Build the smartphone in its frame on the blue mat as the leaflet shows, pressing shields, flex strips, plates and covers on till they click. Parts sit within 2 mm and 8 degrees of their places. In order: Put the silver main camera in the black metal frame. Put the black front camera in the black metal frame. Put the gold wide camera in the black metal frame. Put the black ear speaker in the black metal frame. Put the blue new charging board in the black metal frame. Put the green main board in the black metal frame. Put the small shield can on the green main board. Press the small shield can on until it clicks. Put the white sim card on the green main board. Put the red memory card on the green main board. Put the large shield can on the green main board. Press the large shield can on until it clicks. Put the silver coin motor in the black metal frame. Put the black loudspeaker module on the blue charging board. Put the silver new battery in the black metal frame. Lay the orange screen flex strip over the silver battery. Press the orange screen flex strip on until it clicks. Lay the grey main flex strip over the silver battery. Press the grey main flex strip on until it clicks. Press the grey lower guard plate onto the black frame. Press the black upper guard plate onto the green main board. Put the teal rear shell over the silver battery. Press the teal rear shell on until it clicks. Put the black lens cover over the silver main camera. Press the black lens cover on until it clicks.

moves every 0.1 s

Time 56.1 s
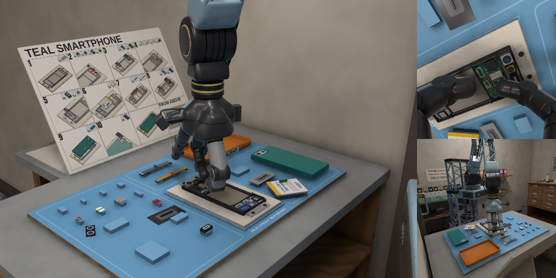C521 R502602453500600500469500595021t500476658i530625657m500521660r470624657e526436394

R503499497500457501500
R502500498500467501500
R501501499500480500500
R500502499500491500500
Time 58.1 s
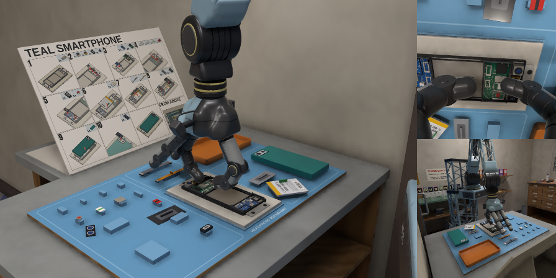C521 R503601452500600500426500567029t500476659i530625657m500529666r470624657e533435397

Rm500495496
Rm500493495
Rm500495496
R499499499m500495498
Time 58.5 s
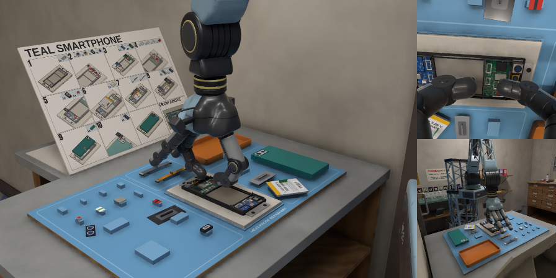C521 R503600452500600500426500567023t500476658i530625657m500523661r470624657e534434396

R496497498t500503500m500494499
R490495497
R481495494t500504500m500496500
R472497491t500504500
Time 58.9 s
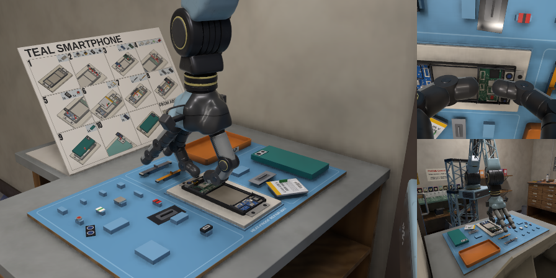C521 R497598450500600500426500567014t500479658i530625657m500517660r470624657e532434395

R461500488t500499499m500499499
R452503485t500501499i500497502m500497499r500496504
R448505483t500502500i500499500m500499500r500501500
R448505483t500502499i500499500m500498499r500498501
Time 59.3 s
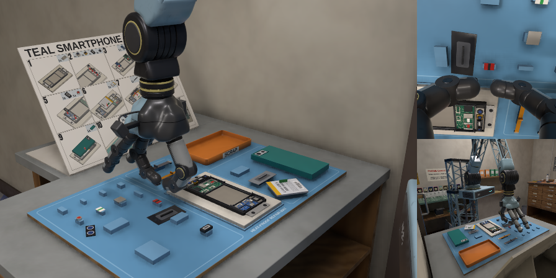C521 R480599445501600500426501567011t500480658i530622659m500515659r470623658e522437391

R448506484t500502500i500502498m500501500r500501499
R449507484i500502499r500503497
R456508486r500503497
R466507489m500501501r500505496
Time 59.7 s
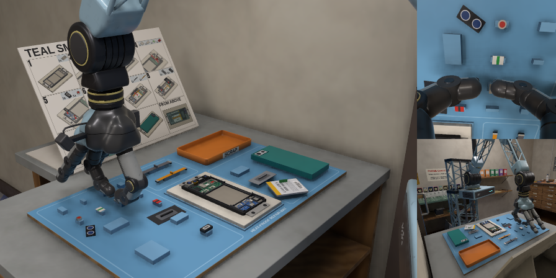C521 R457603438501600500426501567010t500482658i530625656m500515659r470621660e510443388

R478508492
R486508495
R494506498r500503497
Rr500502498
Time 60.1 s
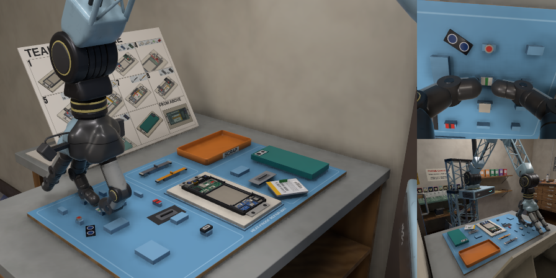C521 R452605436501600500426501567011t500482658i530625657m500516660r470623658e505446387

hold
hold
R500503500
R500505500t500502500m500498500r500502498
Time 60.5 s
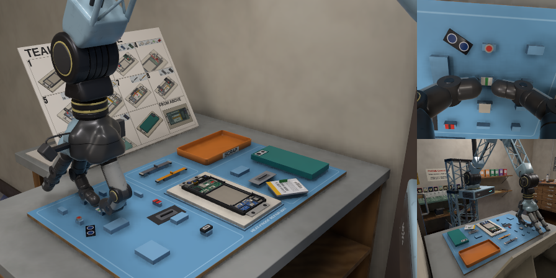C521 R452606436500600500426500567011t500482658i530625657m500516660r470623659e505446387

Rt500505500m500495500
Rm500495500
Rt500499500m500499500
Rt500501498i500498501m500497497r500501499
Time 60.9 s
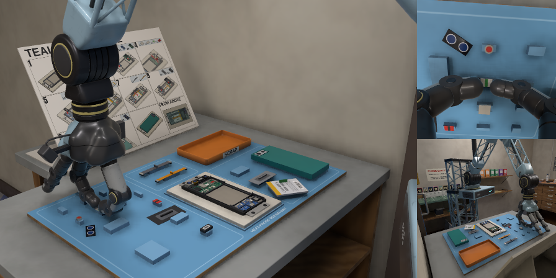C521 R452606437500600500426500567007t500483658i530625657m500514661r470622659e505446388

Ri500496504r500498501
Rt500503499i500495504m500496498r500497502
Ri500492506r500498502
Rr500501500
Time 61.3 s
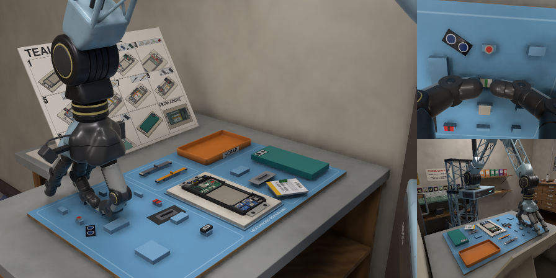C521 R452606437500600500426500567007t500483658i530617663m500514660r470615665e505446388

Ri500493505
hold
Ri500496503r500498502
Rr500496503
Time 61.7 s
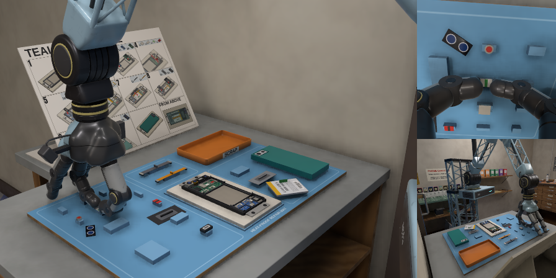C521 R452606437500600500426500567007t500483658i530611667m500514660r470616664e505446388

hold
R500497500r500499500
R501494500r500499500
R505491502r500498501
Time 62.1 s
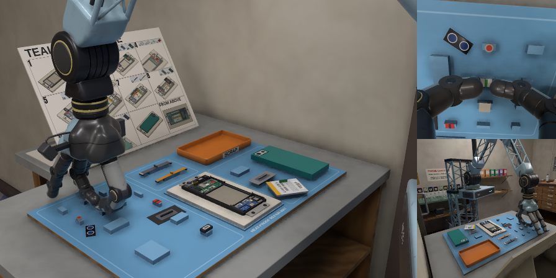C521 R453605437500600500426500567007t500483658i530611668m500514660r470613666e506446387

R510491504
R518493508501500501500
R527495512
R539495517501500502500
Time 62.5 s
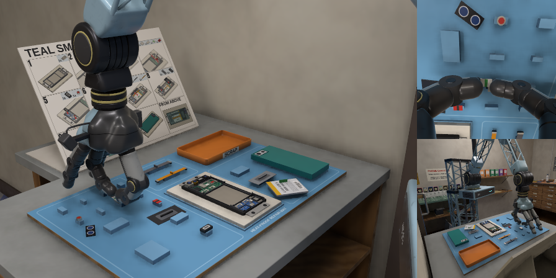C521 R459602440499600501426499567007t500483658i530611668m500514660r470611667e511442388

R547496521502500502500
R551497523502501502500
R551498522502501502500
R551500522502500502500
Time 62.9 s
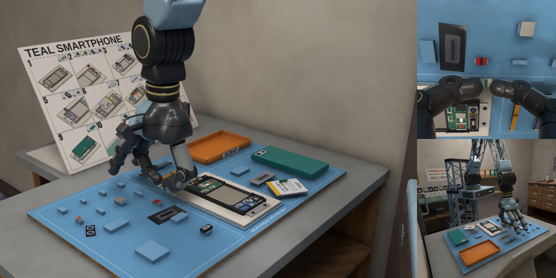C521 R480601449496600504426494567007t500483658i530611668m500514660r470611667e524437393

R549501522502500501500
R542502519502500501500
R533503515
R523505510
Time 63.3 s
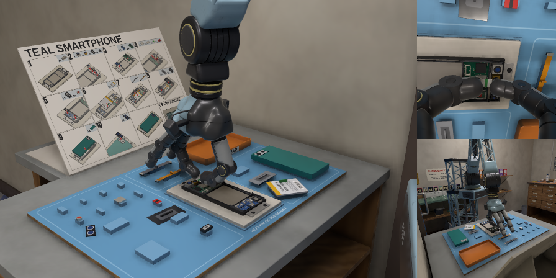C521 R498602457494600506426491567007t500483658i530611668m500514660r470611667e534435399

R513507506501500500500
R506505502
R502502500
R500500500
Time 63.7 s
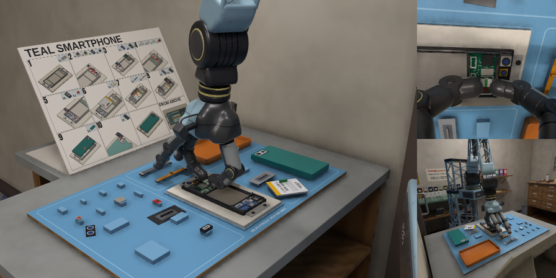C521 R502604458493600507426490567007t500483658i530611668m500514660r470611667e536436401

hold
hold
R500501500
R500502500499500500500
hold
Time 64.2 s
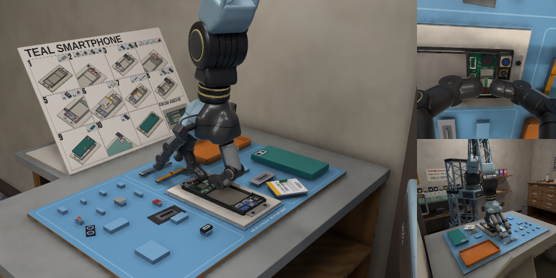C521 R502604458494600507426491567007t500483658i530611668m500514660r470611667e536436401

R500501500
hold
R500500500
Rm500497499
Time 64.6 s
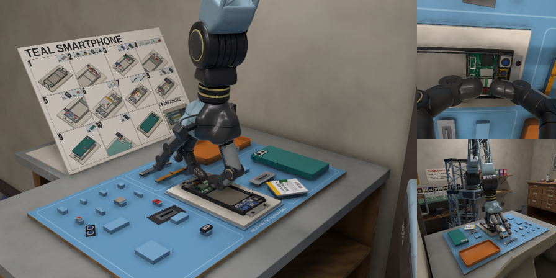C521 R502604458494600506426491567007t500483658i530611668m500514660r470611667e536436402

Rt500501500m500499500
Rt500499500m500501500
hold
Rt500498500m500502500
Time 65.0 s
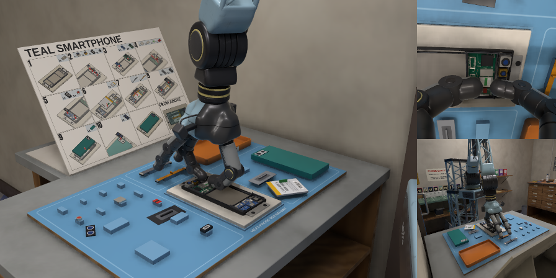C521 R502604458494600506426491567008t500483658i530611668m500515661r470611667e536436402

hold
hold
R500497500t500499500
R499494499t500499500
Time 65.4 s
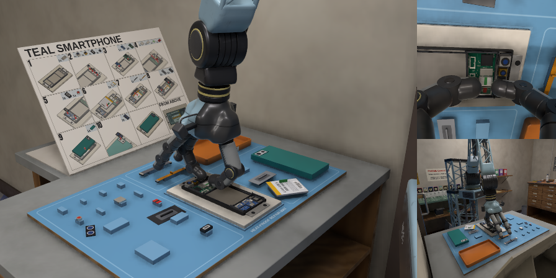C521 R502604458494600506426491567011t500482658i530611668m500516661r470611667e536436401

R494492496i500505496r500505497
R487492492499500499500t500500499i500509493r500509493
R474495485498500498500i500511492r500510492
R463500478497500497500t500501500i500508494r500508494
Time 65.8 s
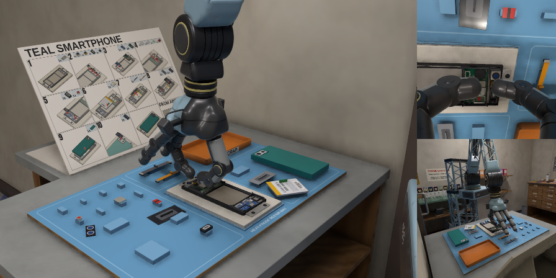C521 R496601455495600505426493567011t500482658i530619662m500516661r470619662e533435398

R458504474497500496500i500505496r500505496
R459506475497500496500r500503498
R469509481i500502498
R481510489498500499500r500501499
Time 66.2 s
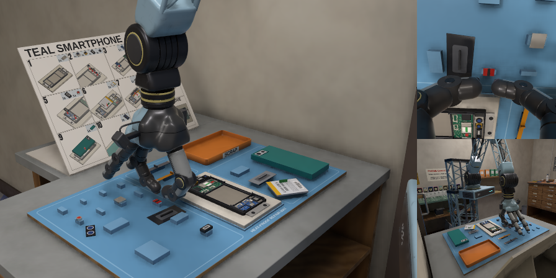C521 R479604444500600501426499567010t500482658i530624658m500516661r470624657e520439393

R492506495
R497502498
hold
hold
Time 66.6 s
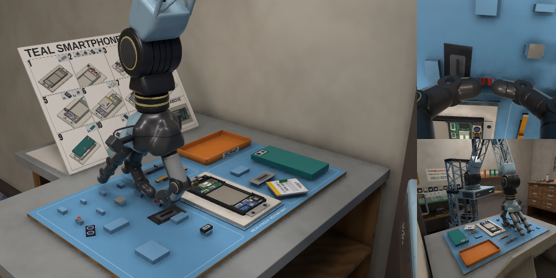C521 R477605444500600500426500567010t500482658i530624657m500516661r470624657e518440393

R501503501
R501505500t500502500m500498500
R500504500t500505500m500494500
hold
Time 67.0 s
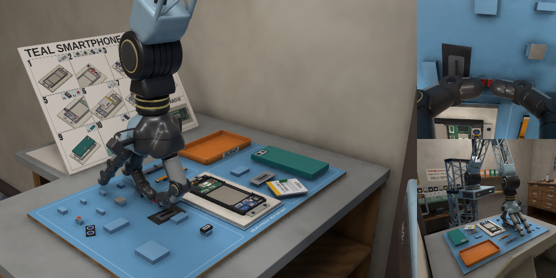C521 R477606444500600500426500567007t500484659i530624657m500514661r470625657e518441394

Rt500500499m500499499
Rt500501498i500497503m500496497r500497503
Ri500494505r500493506
Rt500502499i500493506
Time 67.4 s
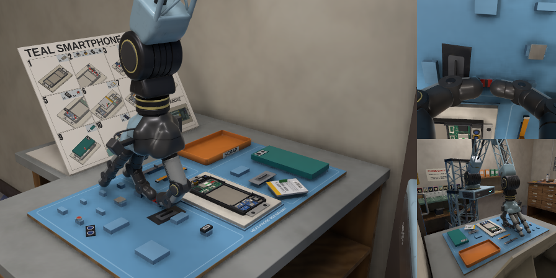C521 R478607444500600500426500567007t500483658i530621660m500514660r470620661e518441394

Ri500493506
Ri500493505r500495503
Ri500496503r500495504
Rr500494504
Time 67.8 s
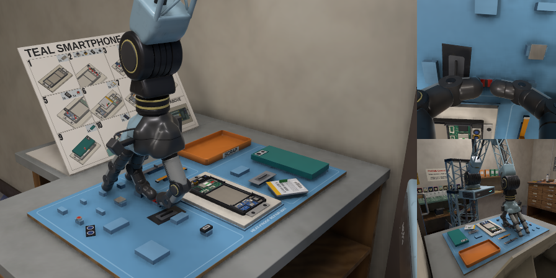C521 R478607444500600500426500567007t500483658i530614666m500514660r470614665e518441394

Ri500497502
hold
hold
R500497500
R501494500
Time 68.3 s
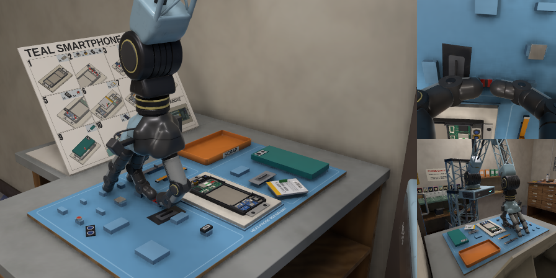C521 R478607444500600500426500567007t500483658i530611668m500514660r470611668e518441394

R507490504501499500500
R515489509501500501500
R529490519502500503500
R541492527503500504500
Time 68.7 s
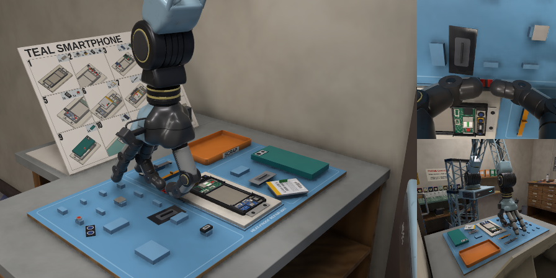C521 R482603446499600501426498567007t500483658i530611668m500514660r470611668e524437394

R547495531504501504500
R545499529503501504500
R534504522502500503500
R522507515502500501500
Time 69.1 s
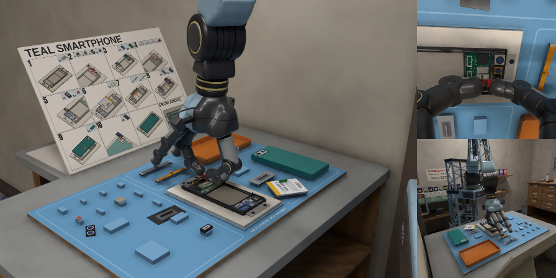C521 R500601458493600506427491568007t500483658i530611668m500514660r470611668e538435401

R509506506
hold
R501499500
hold
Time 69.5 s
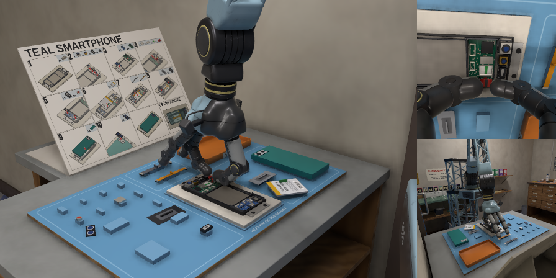C521 R504603461492599507427490567007t500483658i530611668m500514660r470611668e539436402

R500500500
R500503500
R500504500
R500503500
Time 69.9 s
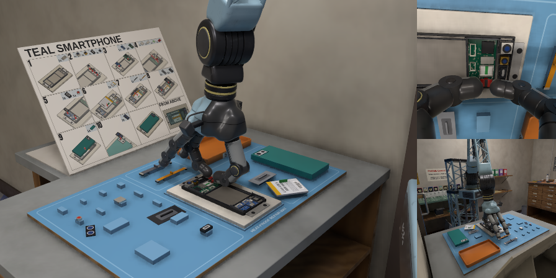C521 R504604461493599507427490567007t500483658i530611668m500514660r470611668e538436403

hold
hold
Rt500501499m500498499
Rt500500501m500499500
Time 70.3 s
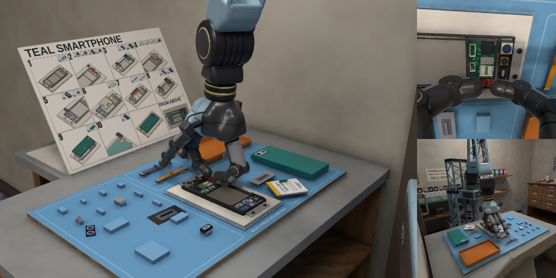C521 R504604461493599507427490567007t500483658i530611668m500514660r470611668e538436403

R500500500t500499500m500501500
R500497500
R497494499499503501500
R493492497499509500500t500498500i500505497m500502500r500505497
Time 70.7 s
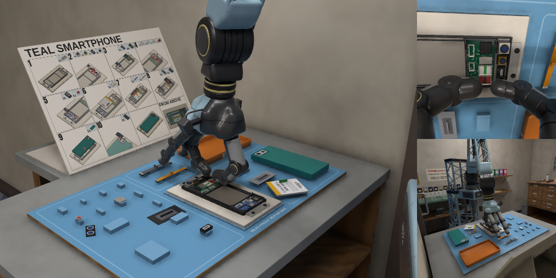C521 R504603461492599507428490569009t500483658i530611668m500515660r470611668e538436402

R487493495499517499500t500497500i500509493m500503500r500509494
R480496492499525499500i500510492r500510492
R477497491499529499500i500505496r500507494
R473499490499530499500r500505495
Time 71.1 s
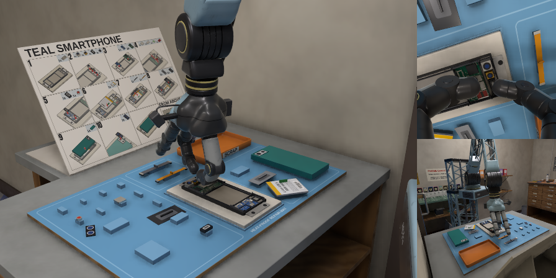C521 R495600458496600507459492591014t500480658i530619662m500518660r470622660e529436395

R467500488498529499500i500505496r500504497
R463501486498529499500i500505496
R460501486498531499500
R455502484497535499500
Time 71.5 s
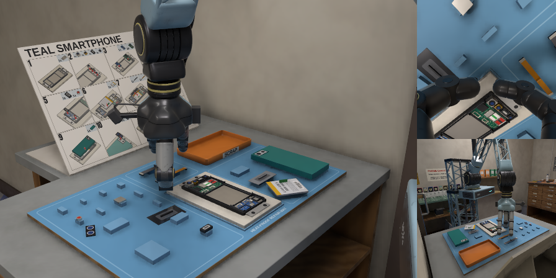C521 R480601452500600504504496600015t500480658i530624658m500518660r470625657e513439386

R453504482497538500500
R456505484497541501500i500501499
R465505487498541501500
R476507491499532501500
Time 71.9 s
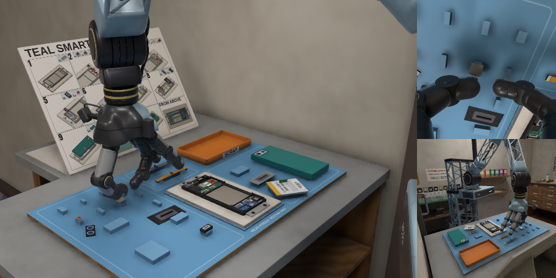C521 R464602446501600501553499585015t500480658i530625657m500518660r470624657e498447376

R485508494499519501500
R494505498499508501500
R499502500500503500500
hold
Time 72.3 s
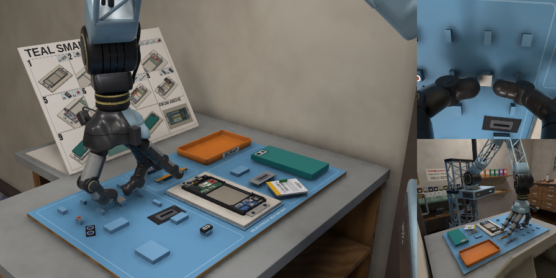C521 R460605445500600500568500573015t500480658i530625657m500518660r470624657e494450375

hold
R500502500500499500500
R500505500t500502500m500498500
Rt500505500m500495500
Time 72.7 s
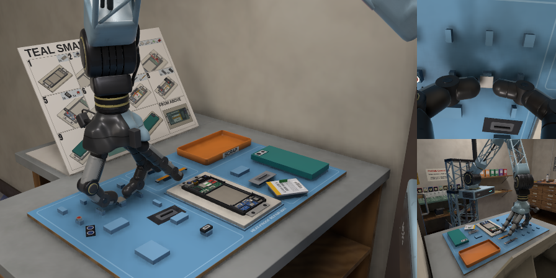C521 R460606445500600500567500574014t500480658i530625657m500518660r470624657e493450375

Rm500495500
Rt500504500m500495500
R500500500t500500499i500499501m500497498
Rt500501498i500495504m500496497r500497502
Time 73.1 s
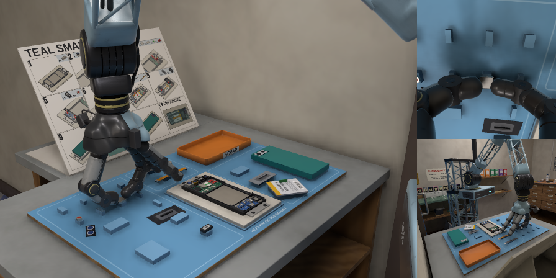C521 R460606445500600500567500574009t500483659i530625657m500515661r470624657e493450375

Ri500493506r500495504
Ri500493506r500495504
Ri500493506r500499501
hold
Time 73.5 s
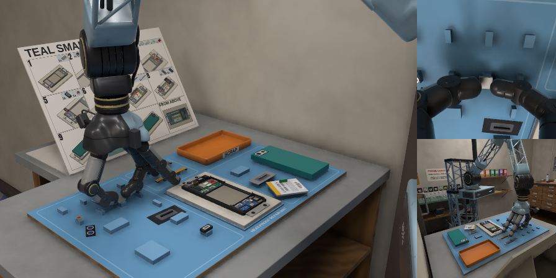C521 R460606445500600500567500574009t500482658i530616664m500515660r470617664e493450375

Ri500499501r500500499
hold
hold
R500497500i500501499r500493505
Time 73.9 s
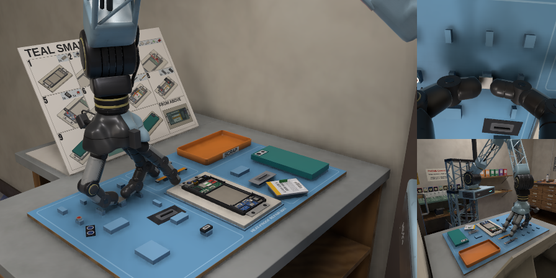C521 R460606445500600500567500574009t500482658i530616665m500515660r470617663e493450375

R501493500m500497499r500495504
R504488501
R509485502r500497502
R518486504499500501500
